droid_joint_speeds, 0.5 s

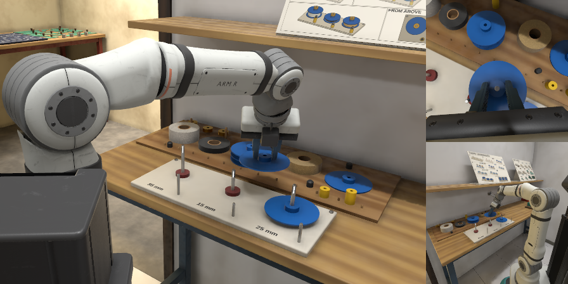R joints 56 -8 106 23 63 -55, 364 -313 96, 48 -8 -87, -15 -99 1, 29. Torso joints 121. Base. Camera -397 -123 438, 92 -9 -38, -9 -100 3

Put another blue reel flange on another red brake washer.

[-0.08, -0.22, 0.24, 0.08, 0.05, -0.23, 0.84, 0.000, 0.000, 0.000, 0.000]
